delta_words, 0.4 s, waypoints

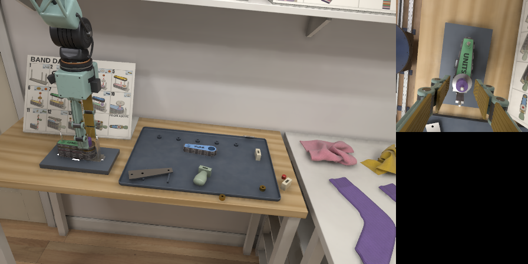R -330 541 823, 0 100 0, 6 0 100, 55. Base. Camera 644, 4 52 86, 100 -8 0

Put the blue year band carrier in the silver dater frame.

R right 143 up 7 near 1 cw 1
